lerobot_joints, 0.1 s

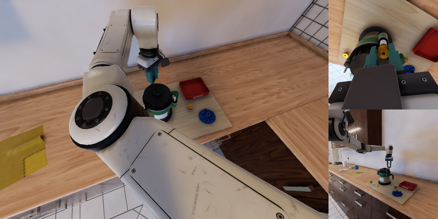R joints -46 77 80 61 -74 -92 -51, 923 128 199, 0 0 -100, 61 -79 0, 25. Torso joints 589. Base. Head -14 59. Camera 508 178 600, 50 -13 -86, -25 -97 0
{"j1.pos": -45.7, "j2.pos": 77.4, "j3.pos": 80.3, "j4.pos": 60.8, "j5.pos": -74.3, "j6.pos": -92.3, "j7.pos": -51.3, "grip.pos": 26, "t1.pos": 588.7, "forward.pos": 0.0, "left.pos": 0.0, "turn_left.pos": 0.0, "pan.pos": -14.3, "tilt.pos": 58.8}

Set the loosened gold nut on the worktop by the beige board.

{"j1.pos": -45.6, "j2.pos": 76.2, "j3.pos": 77.7, "j4.pos": 61.0, "j5.pos": -72.1, "j6.pos": -93.8, "j7.pos": -81.4, "grip.pos": 0, "t1.pos": 588.8, "forward.pos": 0.0, "left.pos": 0.1, "turn_left.pos": 0.0, "pan.pos": -14.2, "tilt.pos": 58.7}
